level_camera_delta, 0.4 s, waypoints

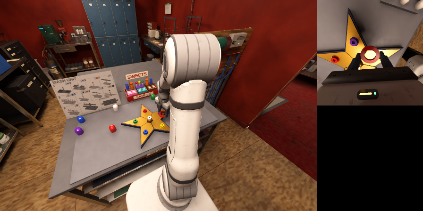R 30 543 510, 0 100 1, 69 0 -72, 56. Base. Camera 1529, 0 68 74, 100 0 0

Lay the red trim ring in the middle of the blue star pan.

R408508490500480501488 B500500500
